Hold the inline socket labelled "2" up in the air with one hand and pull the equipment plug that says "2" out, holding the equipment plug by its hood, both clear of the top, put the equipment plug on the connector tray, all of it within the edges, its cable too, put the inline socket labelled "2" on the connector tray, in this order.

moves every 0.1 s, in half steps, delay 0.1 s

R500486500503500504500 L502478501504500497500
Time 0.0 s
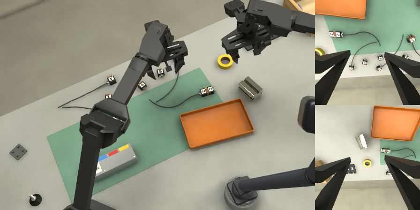C559 R544750433501600499407501464066 L480769434499600498406499465066

R499488502502498505500 L499476497505498496500
R497492501502494505493 L498474495507496495500
R491500504503486506500 L494468485509492491500
R485510506503478506495 L490454472513486484500
R480522507505468507500 L485438457516482479500
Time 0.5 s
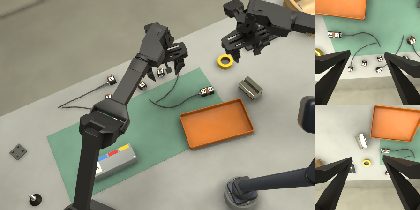C559 R543750434500600500408500461059 L480771434499600498407498464066

R475536509505460507495 L479434447519476474495
R469542511504456509500 L475434441520474472500
R466544511504454509497 L474438438520472472495
R466544511504454509500 L475442436520472472500
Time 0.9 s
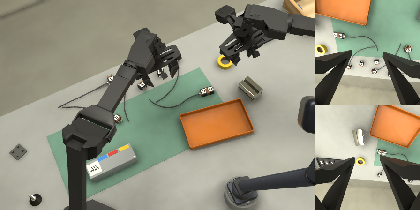C559 R540756435497600501418498443049 L477765426510599504412511453061

R466546511504454509500 L475442436520472472495
R466546511504454509500 L474442436520472472500
R466546511504454509500 L474442436519472474495
R468546512504454509500 L475444434517472473500
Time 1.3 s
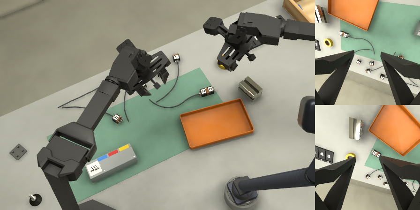C559 R534764436493600502437497422046 L473760416521597515423526441051

R468546512504454509500 L475446434517474473495
R469544511504454509500 L475448434518474471500
R469544511504456509500 L474448436520472472500
R469544511503456511500 L474450436519472474500
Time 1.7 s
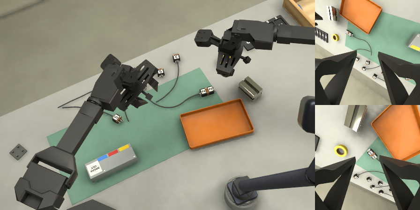C559 R529772438489599501461496408046 L469754405531592526437540433041

R468544512503456511500 L475452436517472473500
R470544513503454511500 L477456437516474475500
R469544511504454509500 L478458440516476475497
R470542509504454509500 L480462446515478476497
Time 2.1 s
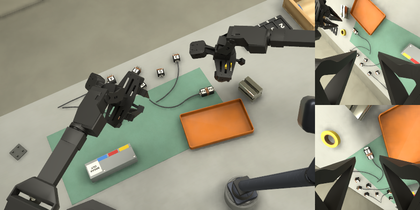C559 R525780439484599499488497401046 L465748395538584538455553428041

R468542508504456509500 L482468454512482482500
R468538508504458509500 L487474466509488487500
R469534511504462509500 L494482478508494493500
R471522511501470510500 L497486489
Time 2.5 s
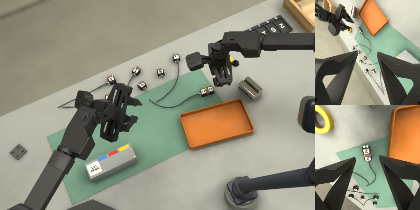C559 R521789440482598496515499401046 L462744388541578547470561426038

R475508512501480510500
R481498510502490508500 L499490497504500497500
hold
R486488504502498505500
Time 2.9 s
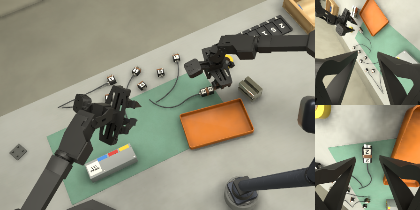C559 R518794441481598494530500405046 L462743386541577549471562427038

hold
hold
R491488504
R491494504500502504500
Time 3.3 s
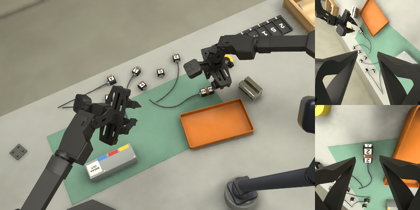C559 R518794441481598494531500405046 L462743386542577549471562427038

R492506502499504506500
R494520503497508505500
R498532504495512504500
R501540503494512503500
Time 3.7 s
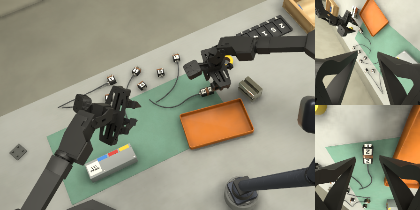C559 R517797441479598493529499404046 L462743386542577549471562427038

R499536502495512504500
R499528502
R497514501498506504500
hold
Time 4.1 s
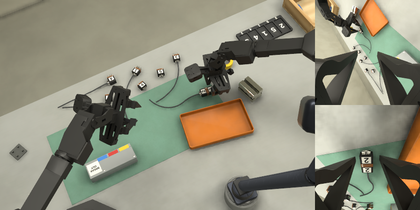C559 R518804441478597492524497403046 L462743386542577549471562427038

hold
hold
R496494503501502503460
R496494503501502503460
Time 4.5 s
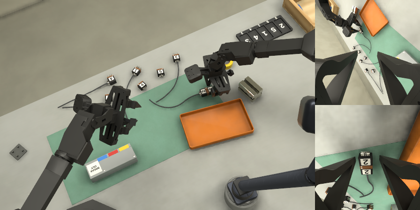C559 R518804440478597491523497403044 L462743386542577549471562427038

R496494503501502503460
R496492503
hold
hold
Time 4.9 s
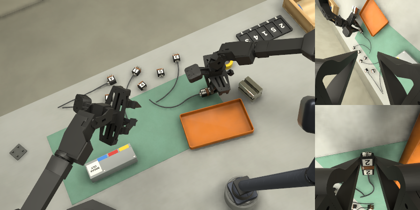C559 R518804441478597492523497403024 L462743386542577549471562427038

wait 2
R496484500
R496472500
R496448500499502502500
R497420501496502503500
R493386501492506507500
R491356504485512510500
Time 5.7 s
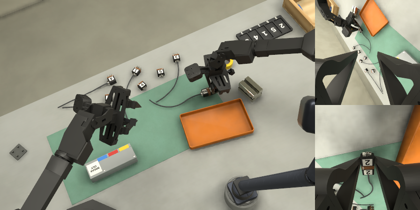C559 R519802440482598489522493403024 L462743386542577549471562427038

R488340505477518513500
R486338501471522511500
R477344488466526513500
R467352468464526512500
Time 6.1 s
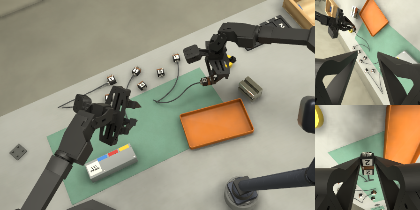C559 R518784440479595477512479403024 L462743386542577549471562427038

R452370442461526513500
R438392418461524513500
R425422400460522510500 L500490500
R414446387459522509500 L504494502
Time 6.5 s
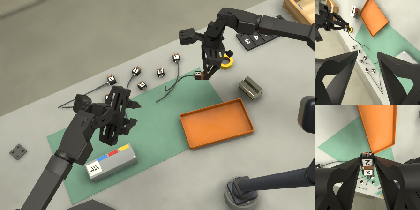C559 R512767432470587461496459409024 L462743386542577549471562427038

R410456380459522509500 L509500505
R407456383459522509500 L514508508
R405456387460524510500 L523518512
R407458390460524510500 L527528517
